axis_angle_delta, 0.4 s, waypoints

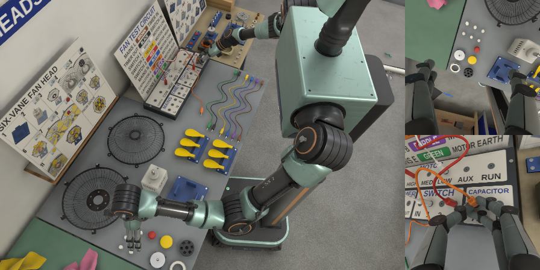R 379 -616 860, 67 2 -74, -22 -95 -23, 0, tips 0 -7 144, 12 13 147, -12 -4 141. L 529 340 1080, 0 0 -100, 0 -100 0, 126, tips 0 75 145, 12 -74 147, -12 -74 147. Base. Camera 355 581 2070, -1 -51 -86, -100 -5 5

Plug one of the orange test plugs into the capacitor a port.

right position: -0.1 0.1 -1.0; rotation: 0.56 0.78 -0.27 0.2; thumb: 0.0 2.5 -1.4; index: 0.0 -3.4 -2.1; middle: 0.0 -1.2 -0.8
left position: 0.0 0.0 0.0
base: 0.0 0.0 0.0
